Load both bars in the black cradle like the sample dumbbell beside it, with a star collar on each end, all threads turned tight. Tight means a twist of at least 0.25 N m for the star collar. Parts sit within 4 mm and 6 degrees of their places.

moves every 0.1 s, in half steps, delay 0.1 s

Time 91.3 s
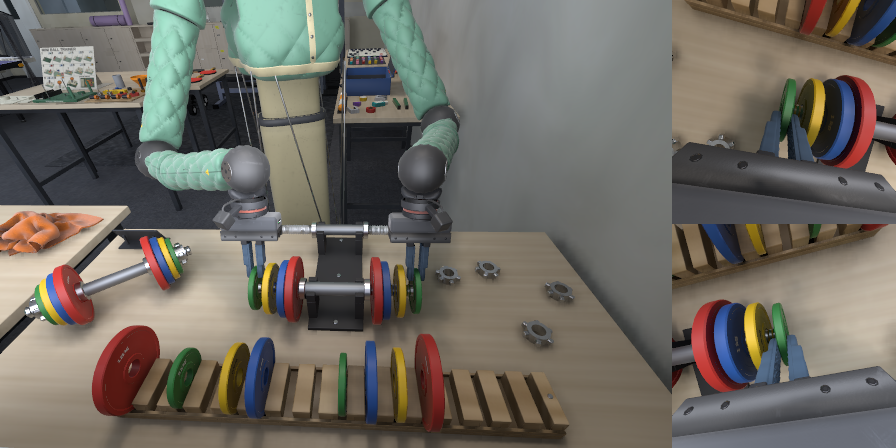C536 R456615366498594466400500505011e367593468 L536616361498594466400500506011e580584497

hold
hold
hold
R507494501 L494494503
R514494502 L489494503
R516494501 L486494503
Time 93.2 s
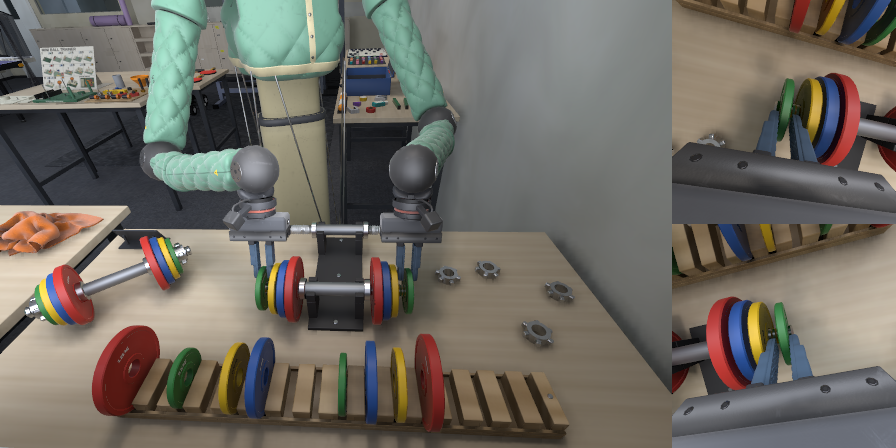C536 R460615365498594466400500506016e370593466 L532615361498594466400500506016e578585496

R498456487 L500456486
R494448480500500500514e506484464 L499446477500500500514
R475454471e495480465 L499452455
R454468462e484480471 L498466432
R435484452e473478477 L496478417
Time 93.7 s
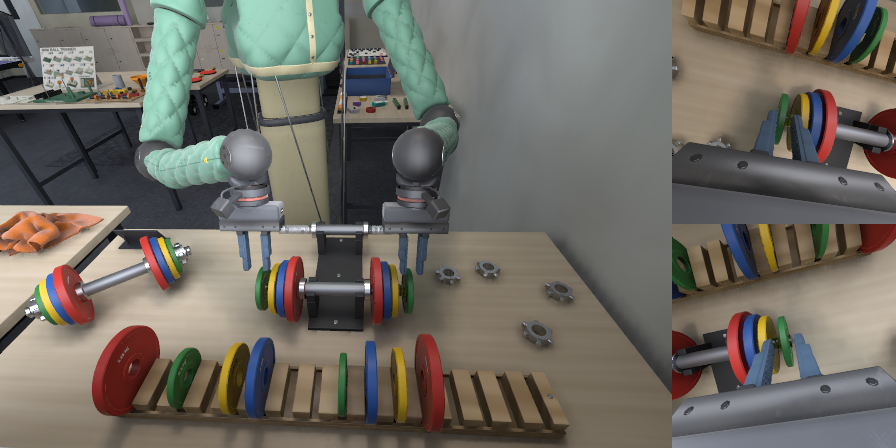C536 R454604358498594466400500506030e368589460 L532604350497594466400499506030e576580485

R422490445e467476480 L499484408
R418490444e464474480 L499486405
R422492445 L501488415
R421490444 L501488429499500499500
R424490447 L501490446
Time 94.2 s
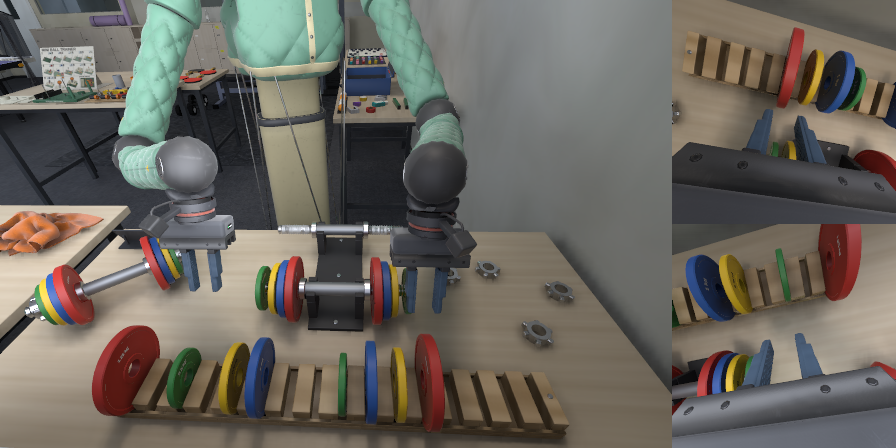C536 R435603343498594467400500505030e357583456 L532602327497594466400500506030e567569466

R421488447 L502492463
R428492451 L504494479
R438492458 L503496491
R454494467
R468494478
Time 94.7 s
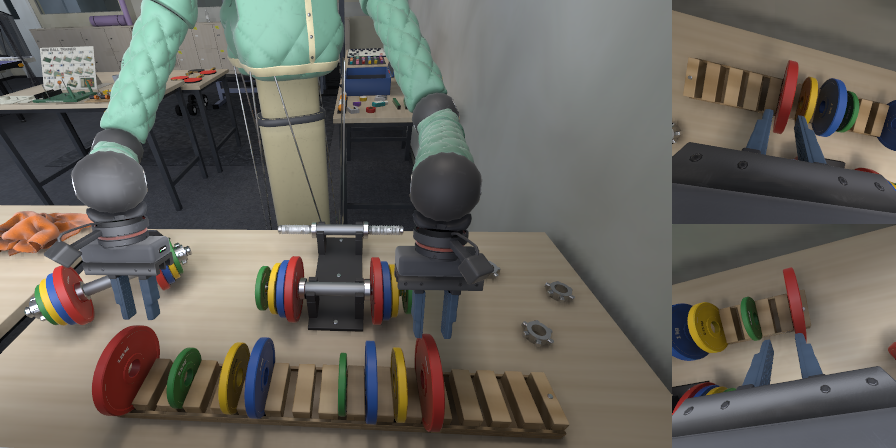C536 R415602329498594466400500505030e350577453 L532601319498594466400500506030e564565461

R480494489
R491494497
hold
hold
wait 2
R504496504 L503496503
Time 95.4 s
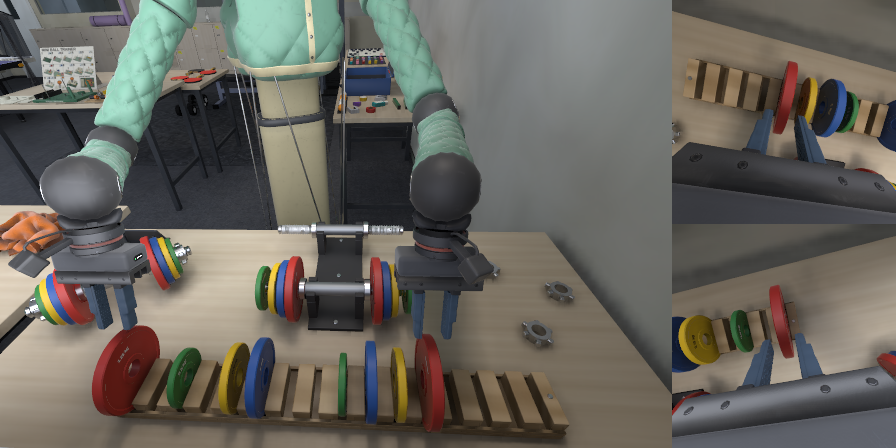C536 R411601327498594466400500506030e349576452 L532601319498594466400500506030e564565461

hold
R503496503
hold
hold
R500508497 L500504500
R498522493 L500512497
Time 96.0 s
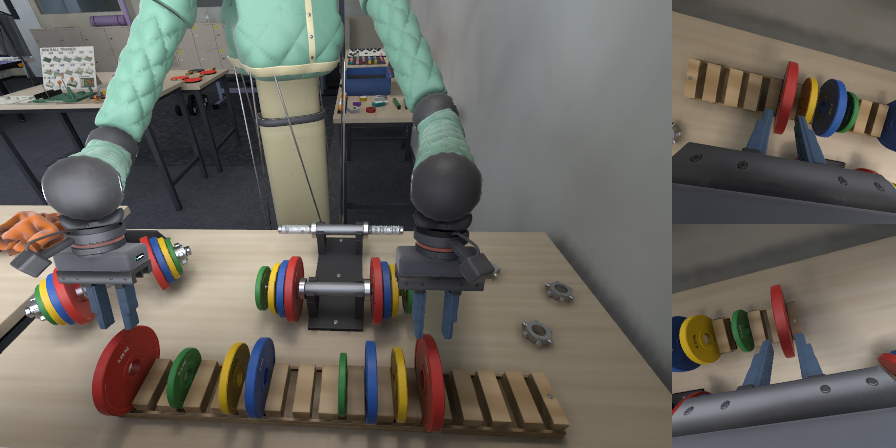C536 R412601327498594466400500506030e349576452 L532601319498594466400500506030e564565461

R500536489 L500524494
R500544486499502499500 L500534489
R500536489 L500536489
R500522494 L501530490
R501506499 L501518496
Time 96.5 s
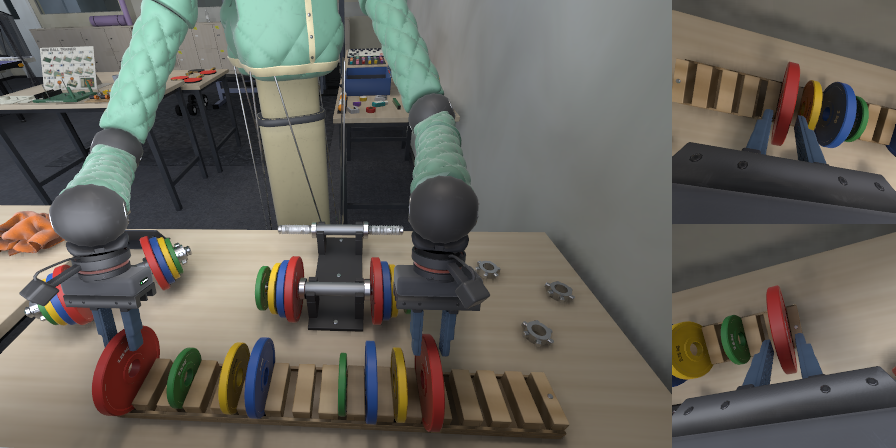C536 R411612323498594466400501506030e352578453 L532611316498594466400500506030e561565459

L500510500
hold
hold
R500496503500500500470 L501496501500500500470
hold
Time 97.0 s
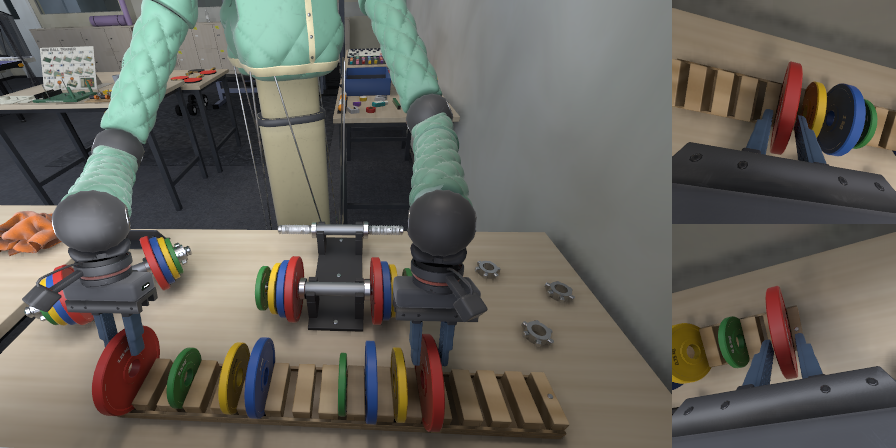C536 R411613323498594466400500506030e352578453 L532613315498594466400500506030e560565459

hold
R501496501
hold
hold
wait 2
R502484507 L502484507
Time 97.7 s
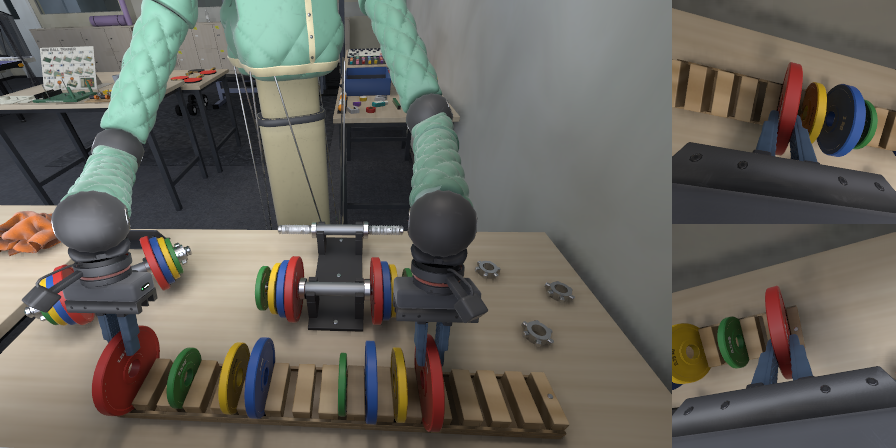C536 R411613323498594466400500506016e352578452 L532613315498594466400500506016e560565459

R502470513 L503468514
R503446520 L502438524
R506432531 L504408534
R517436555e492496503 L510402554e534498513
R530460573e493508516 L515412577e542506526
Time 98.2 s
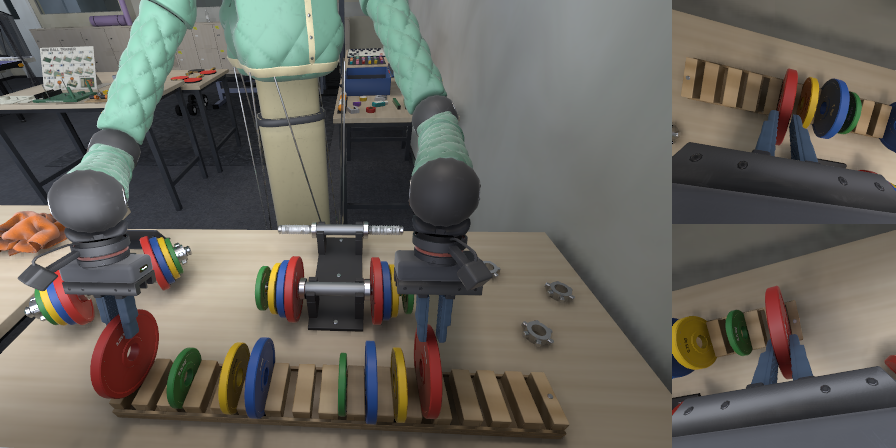C536 R414602332498594467400500506016e348577455 L533595325498594465400500506000e567567464

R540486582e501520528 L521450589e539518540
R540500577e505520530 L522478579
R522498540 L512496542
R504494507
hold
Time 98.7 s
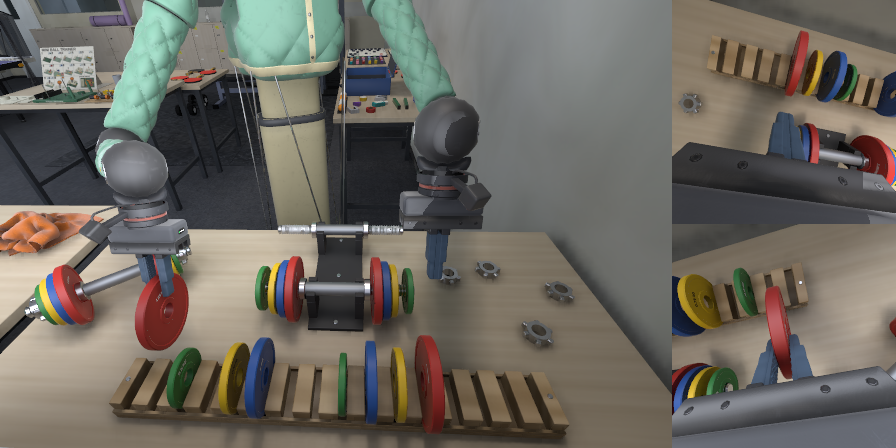C536 R419604344498594467400500506016e347581462 L536591337498594466400500506000e575571473

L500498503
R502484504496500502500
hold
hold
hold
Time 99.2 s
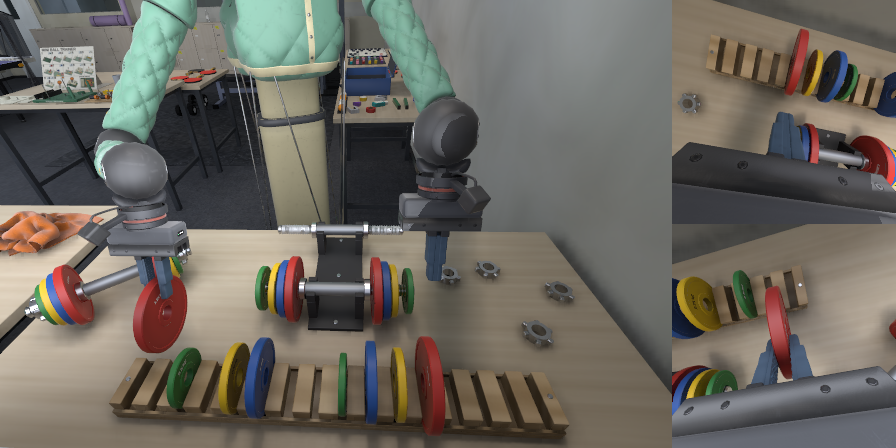C536 R420603344498594466400500506016e347581462 L536590338498594466400500506000e576571473

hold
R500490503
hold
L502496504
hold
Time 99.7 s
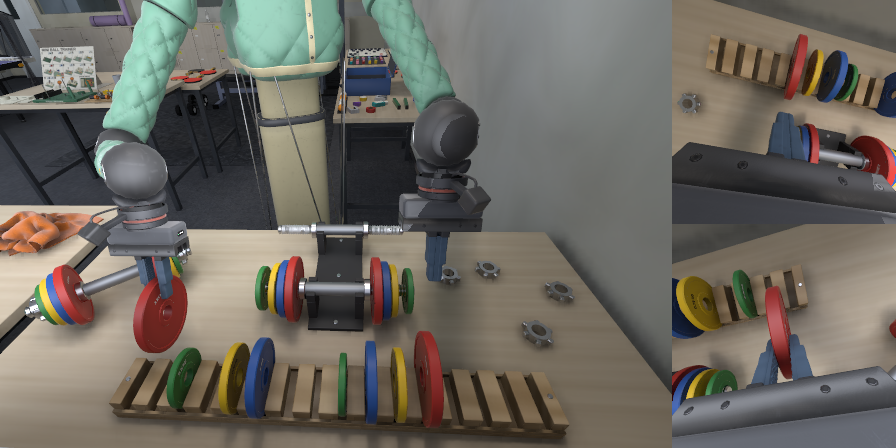C536 R419604344498594466400500506016e347581462 L536591337498594466400500506000e576571473

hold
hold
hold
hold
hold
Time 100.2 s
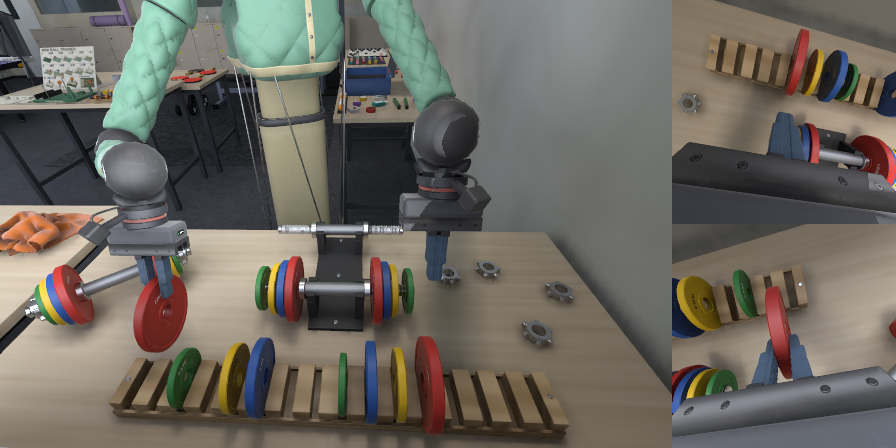C536 R419603344498594466400500506016e347581462 L536591337498594466400500506000e576571473

hold
hold
L501496501500500500530
L498502493
L497512480
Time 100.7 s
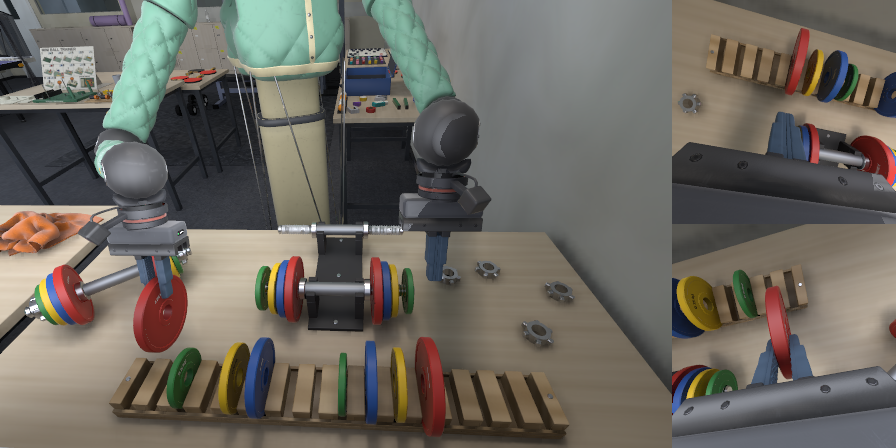C536 R419603344498594466400500506016e347581462 L535591336498594466400500506029e575571473

L492524459
L489532442
L487534441
L489530448
L493518466
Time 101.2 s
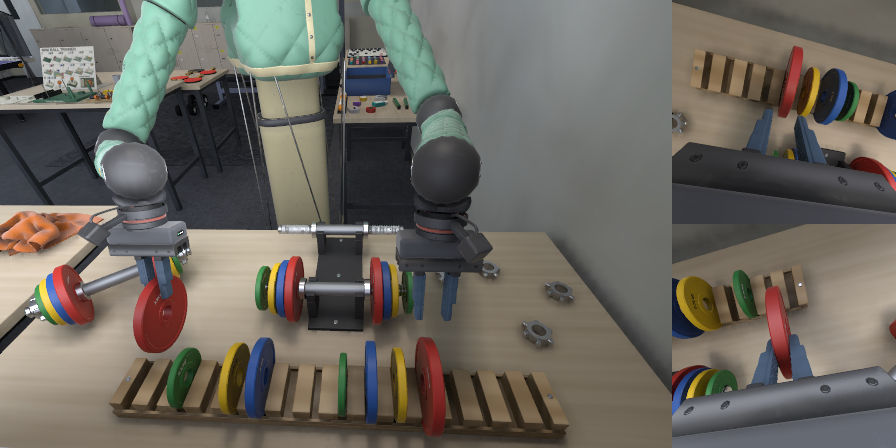C536 R419604343498594466400500506016e347581462 L532601321498594466400500506030e566566463

L497510483
hold
L501496501
hold
hold
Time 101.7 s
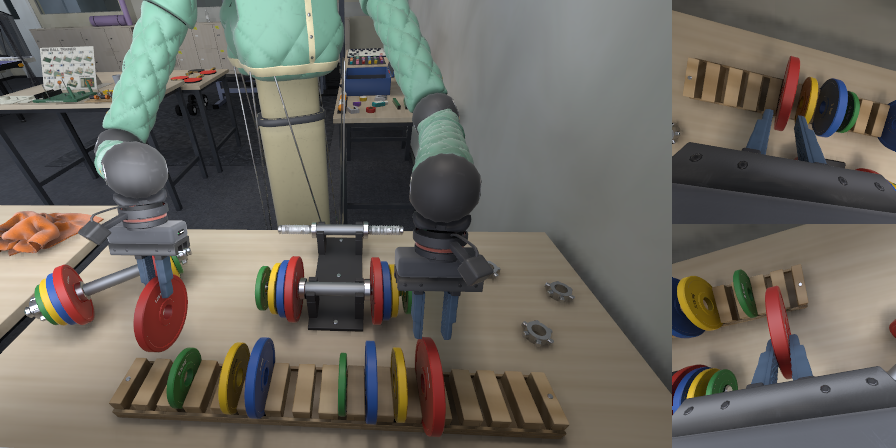C536 R419603344498594466400500506016e347581462 L532602319498594466400500506030e564565461

L500500494
L500506489
L498520484
L500534483
L501534487
